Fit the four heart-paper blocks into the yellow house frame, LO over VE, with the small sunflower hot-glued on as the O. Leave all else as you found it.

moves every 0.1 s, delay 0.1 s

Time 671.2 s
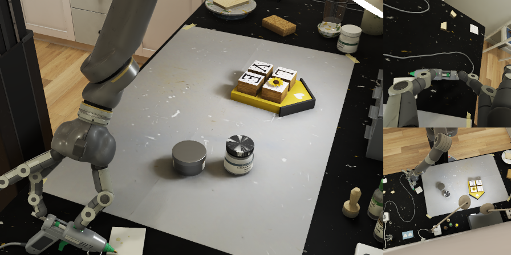C537 R446670405470578446405472512052t500461676i530625657m500536678r470625657e493536494

Rt500511500m500489500
Rt500502500i500499501m500496500r500499501
Rt500505499i500495504m500493498r500495504
Ri500493506m500495498r500493506
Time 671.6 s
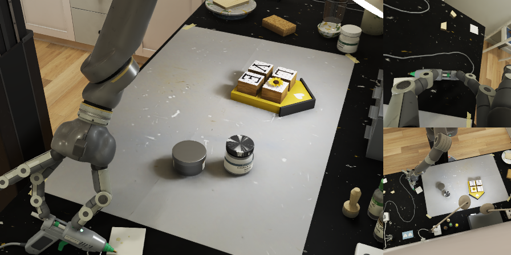C537 R446670405470578446405472512041t500467676i530624657m500531678r470624657e492536494

Rt500505499i500492506m500493499r500492506
Ri500492506r500492506
Rt500503500i500493505r500492506
Rt500503500i500493505m500495499r500493505
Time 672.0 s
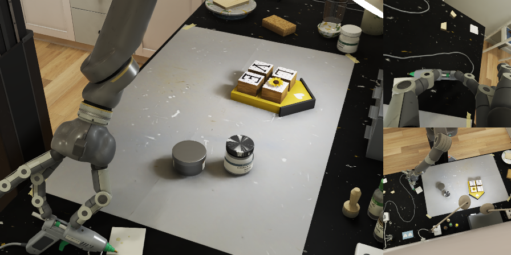C537 R446670405470578446405472512034t500470675i530614665m500527677r470615665e492536494

Rt500504500m500494499
hold
R501499500t500502500i500502499m500496500r500502498
R502497500t500498500i500510493m500501500r500510493
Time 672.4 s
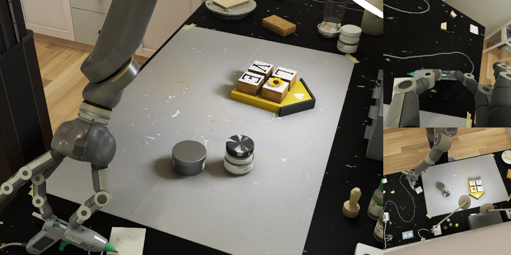C537 R446670405470578446405472512031t500472675i530609669m500526677r470609669e492536494

R502495500t500487501i500514489m500513501r500514489
R502494500t500477501i500512490m500523501r500512491
R502490501500499499500t500472500i500507494m500528500r500507494
R502485503500498499500t500477500m500522500
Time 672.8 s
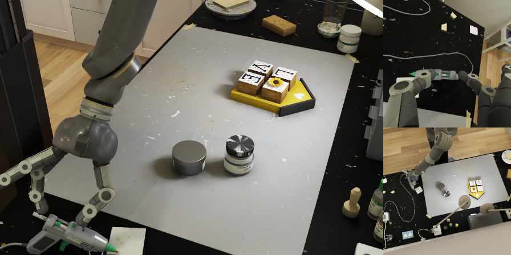C537 R447667405470578446405472512060t500458676i530623658m500541678r470624658e493534496

R499481508500497497500
R496479514500495496500r500503497e482464496
R493478518500494495500
R492478520500494494500
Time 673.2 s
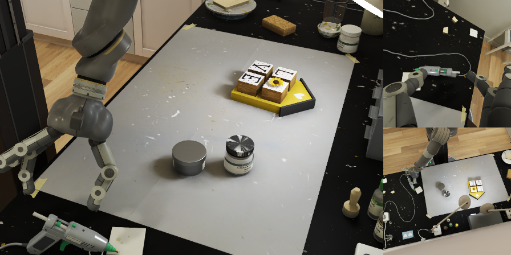C537 R446659410477580444403476506095t500440676i530625657m500558678r470622660e487522495

R492478520500494494500
R492480518500494495500
R494485514500495496500
R496490509500497497500
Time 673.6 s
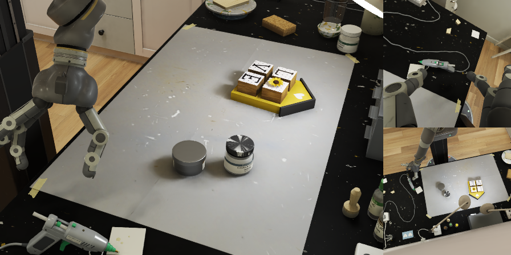C537 R443650418489581442401484497096t500439676i530625657m500558678r470622659e474505492

R498495504
hold
R500500500500500500500
hold
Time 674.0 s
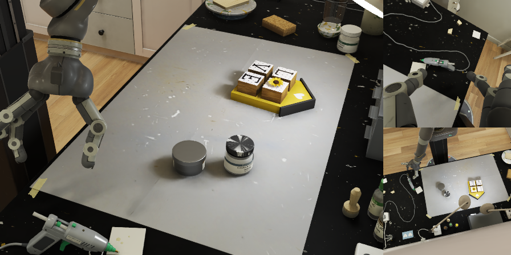C537 R442648420492581442401486495096t500439676i530625657m500558678r470622659e470501491

hold
hold
hold
hold
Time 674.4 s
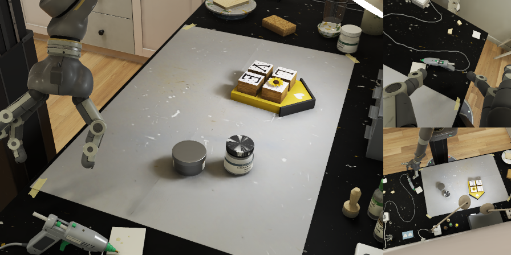C537 R442648419492581442401486495096t500439676i530625657m500558678r470622659e470500491

hold
hold
hold
hold
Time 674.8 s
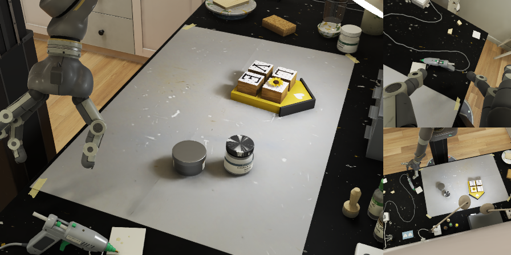C537 R442648419492581442401486495096t500439676i530625657m500558678r470622659e470501491

hold
hold
hold
hold
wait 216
done
